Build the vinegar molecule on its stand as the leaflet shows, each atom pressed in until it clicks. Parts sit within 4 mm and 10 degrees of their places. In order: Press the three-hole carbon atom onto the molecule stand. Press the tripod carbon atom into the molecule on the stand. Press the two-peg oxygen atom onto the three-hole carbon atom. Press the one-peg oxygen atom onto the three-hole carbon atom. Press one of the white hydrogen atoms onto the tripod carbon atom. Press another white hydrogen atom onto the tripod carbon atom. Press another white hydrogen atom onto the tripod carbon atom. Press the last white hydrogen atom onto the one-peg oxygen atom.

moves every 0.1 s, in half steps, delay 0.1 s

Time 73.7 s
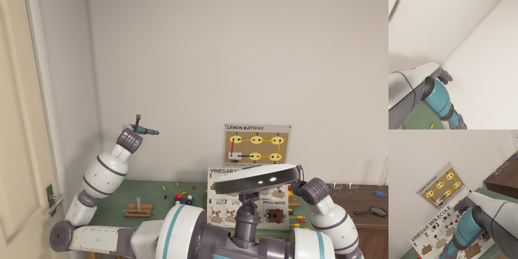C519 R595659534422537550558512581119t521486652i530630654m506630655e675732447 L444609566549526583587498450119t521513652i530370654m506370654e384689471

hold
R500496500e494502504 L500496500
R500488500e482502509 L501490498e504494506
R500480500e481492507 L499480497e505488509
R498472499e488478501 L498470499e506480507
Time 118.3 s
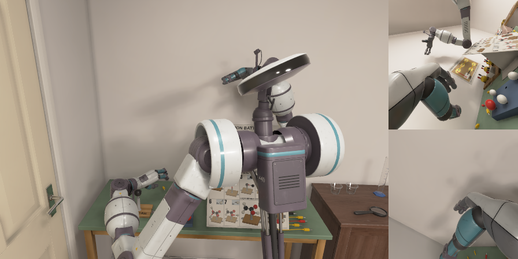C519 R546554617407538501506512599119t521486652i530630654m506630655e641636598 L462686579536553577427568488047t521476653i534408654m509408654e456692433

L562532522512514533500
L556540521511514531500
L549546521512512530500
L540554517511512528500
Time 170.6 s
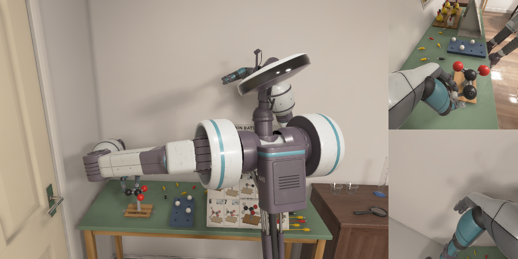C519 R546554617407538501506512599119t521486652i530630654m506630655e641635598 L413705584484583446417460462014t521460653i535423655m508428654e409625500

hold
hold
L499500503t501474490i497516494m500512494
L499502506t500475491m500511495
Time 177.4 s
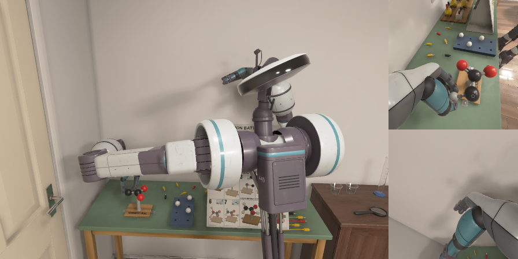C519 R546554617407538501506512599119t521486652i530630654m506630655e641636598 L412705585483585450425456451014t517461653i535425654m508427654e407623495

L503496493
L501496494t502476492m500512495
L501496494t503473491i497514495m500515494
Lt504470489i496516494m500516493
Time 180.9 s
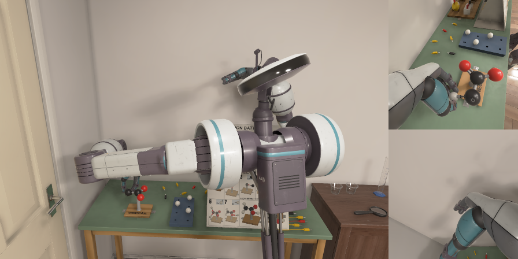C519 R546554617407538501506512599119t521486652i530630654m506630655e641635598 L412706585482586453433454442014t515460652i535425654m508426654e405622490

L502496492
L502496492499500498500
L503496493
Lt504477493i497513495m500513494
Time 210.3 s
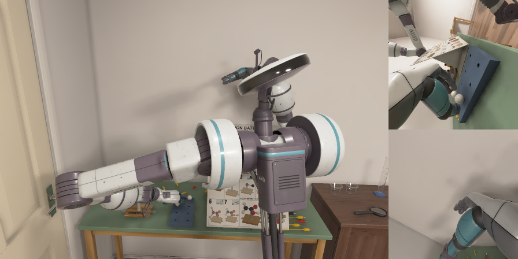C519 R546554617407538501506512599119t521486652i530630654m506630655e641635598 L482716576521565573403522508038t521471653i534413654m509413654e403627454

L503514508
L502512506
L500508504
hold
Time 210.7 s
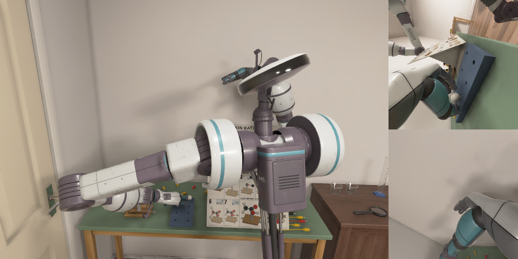C519 R546554617407538501506512599119t521486652i530630654m506630655e641635598 L482719577521565573403522508038t521471653i534413654m509413654e404630456

L500500500
Lt500498500i500501500m500501500
Lt500495500i500504500m500504500
hold
Lt500496500i500504500m500504500
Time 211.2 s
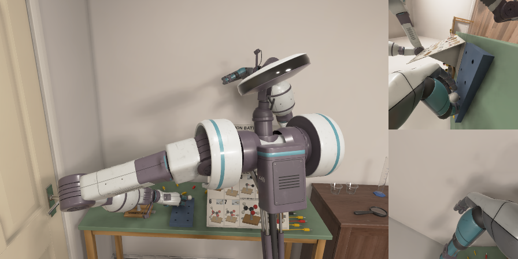C519 R546554617407538501506512599119t521486652i530630654m506630655e641635598 L482720578521565573403522508033t521468653i534415654m509415654e404630456

Lt500497500i500504500m500504500
Lt500497500i500504500m500504500
Lt500497500i500504500m500504500
Lt500497500i500504500m500504500
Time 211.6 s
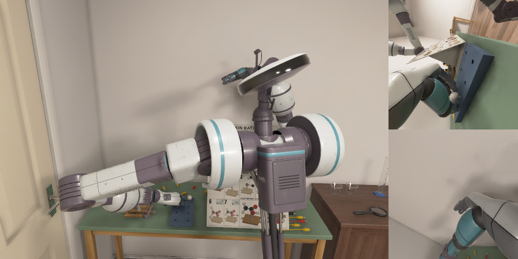C519 R546554617407538501506512599119t521486652i530630654m506630655e641635598 L482720578521565573403522508024t521464653i534420654m509420654e404630456

Lt500497500i500504500m500504500
Lt500502500i500499500m500504500
Lm500504500
Lt500498500i499502500m500499500
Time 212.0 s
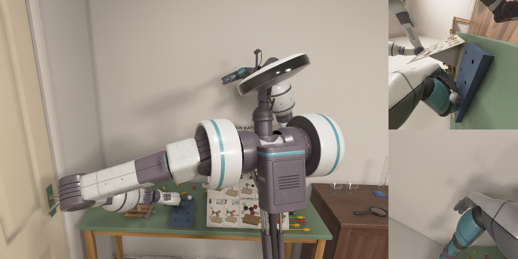C519 R546554617407538501506512599119t521486652i530630654m506630655e641635598 L482720578521565573403522508021t521465653i534421655m509424654e404630456

Lt501494499i499504499m500500499
hold
Lt500496499i500503499m500502499
hold
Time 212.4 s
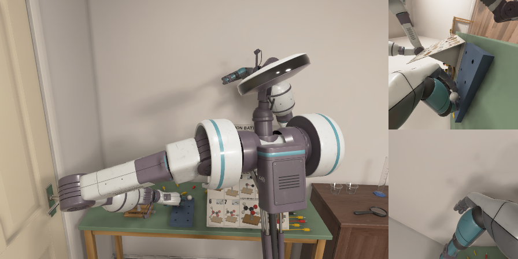C519 R546554617407538501506512599119t521486652i530630654m506630655e641635598 L482720578521565573403522508020t521463653i534422654m509424654e404630456

hold
L500496500t501490498i499505499m500504499
L500490500t502482495i498509497m500508497
L500480500t503474492i498513496m499511496
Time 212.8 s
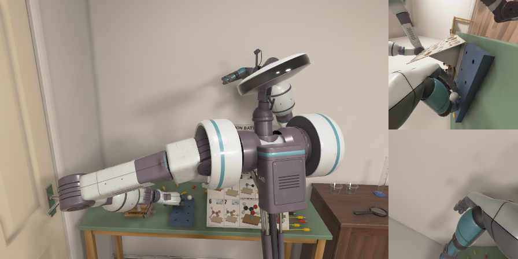C519 R546554617407538501506512599119t521486652i530630654m506630655e641635598 L482719578521565573403522508018t521462653i534422654m509425654e404629456

L497472499500498500500m499511495
L489460498499496498500t503474491i498514495
L479448497498492497500t503474491i497515495m500510496
L462438496497486492500
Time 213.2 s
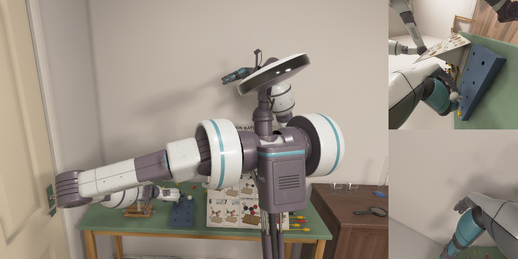C519 R546554617407538501506512599119t521486652i530630654m506630655e641636598 L481712577519565573403523505016t521461653i534423654m508426653e403626454

L449434495498480489500t503473490i497516495m500511495
L432436491496478491500t503471489i497517494m499512494
L419438493495476489500t504468488i497519494m499514494
L412444492497476488500
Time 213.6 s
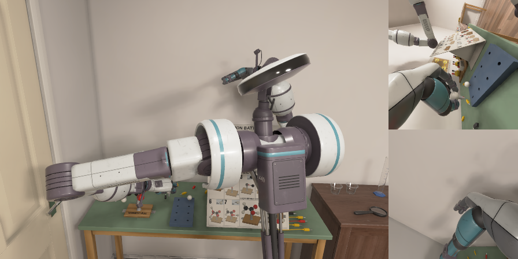C519 R546554617407538501506512599119t521486652i530630654m506630655e641636598 L468698576513566574405529490016t521460653i534423655m508426653e401614446

L409450492497476488500t504468487
L406454491497476488500
L405456492498476489500
L402460492496476491500
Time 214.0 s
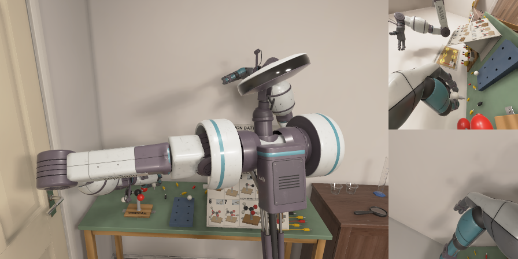C519 R546554617407538501506512599119t521486652i530630654m506630655e641636598 L445685574505568573412538470015t521460653i535423655m508427654e401596436

L402464492495476489500
L401470490495474489500
L404476491496474491500e508472478
L414488491499478491500
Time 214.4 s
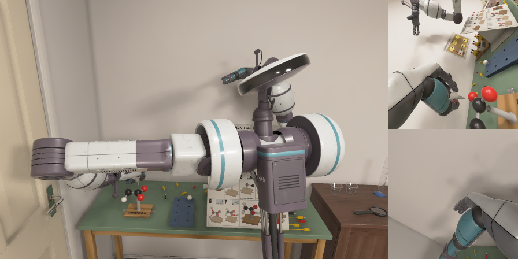C519 R546554617407538501506512599119t521486652i530630654m506630655e641636598 L423679572497571570423543453015t521460653i535423655m508427654e402586432

L426500493497480492500
L446514494497484495500
L466518496498490497500
L487516499501494497500
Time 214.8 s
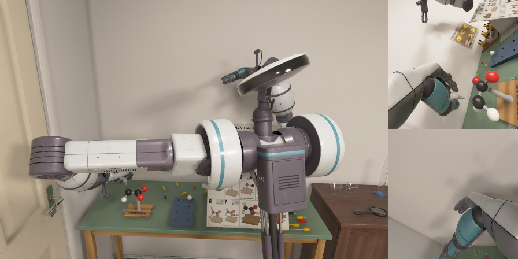C519 R546554617407538501506512599119t521486652i530630654m506630655e641635599 L411680571493572569431546444015t521460653i535423655m508427654e403585431

L497510499
hold
hold
hold
hold
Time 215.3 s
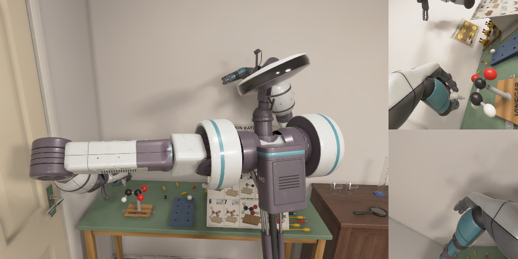C519 R546554617407538501506512599119t521486652i530630654m506630655e641635598 L410682571493572569432547443015t521460653i535423655m508427654e402587431

hold
L500504500502498496500
L502508499505498492500
L501512497507498488500
L500514496507498488500i496520493m499513494
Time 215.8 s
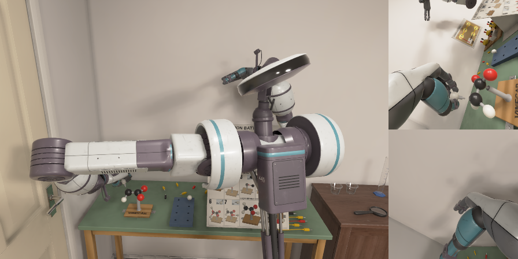C519 R546554617407538501506512599119t521486652i530630654m506630655e641636598 L411682571494571570434550444015t521460653i535423655m508427654e402588431

L499512498506498491500
L500508500
L503504501
hold
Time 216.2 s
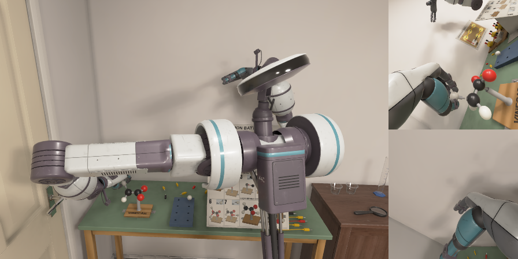C519 R546554617407538501506512599119t521486652i530630654m506630655e641635598 L411685570498569573438556445015t521460653i534423655m508427654e402590432

hold
hold
hold
L500502500
L502504499
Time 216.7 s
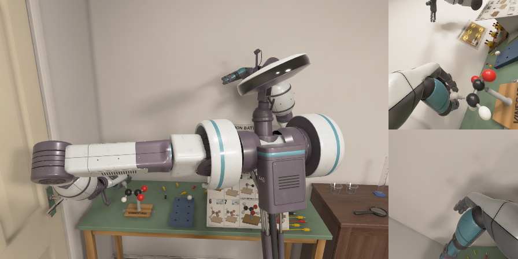C519 R546554617407538501506512599119t521486652i530630654m506630655e641635598 L411685570498569573438556445015t521460653i534423655m508427654e402590432

L503508498
L504510500501498502500
L503510501
L503506501
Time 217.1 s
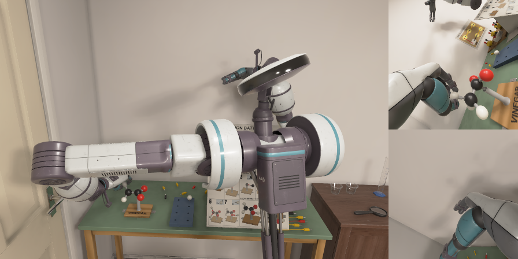C519 R546554617407538501506512599119t521486652i530630654m506630655e641636598 L412687570497568573438556445015t521460653i534423655m508427654e402591433

hold
hold
hold
Lt503469488i497520492m500512494
hold
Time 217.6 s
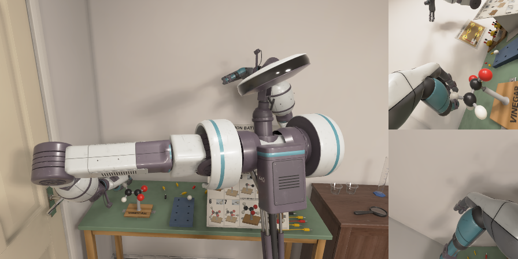C519 R546554617407538501506512599119t521486652i530630654m506630655e641635598 L412687570497568573438556445015t521460653i534423655m508427654e402591433

hold
L500504500
L500506500
L503512501
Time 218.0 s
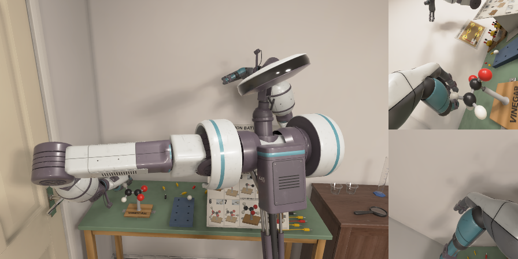C519 R546554617407538501506512599119t521486652i530630654m506630655e641635598 L412688570497568573438556445015t521460653i535423655m508426654e402591433

L505516504
L505518504
L505520504
L503518505
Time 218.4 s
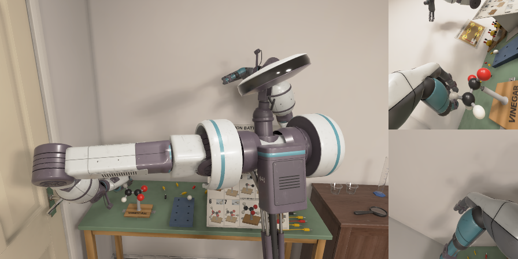C519 R546554616407538501506512599119t521486652i530630654m506630655e641636598 L412689570496568573438556445015t519460652i535424654m508426653e402593433

L502516503t506468487i496517494m500514493
L501508502
L500500500
L497494499
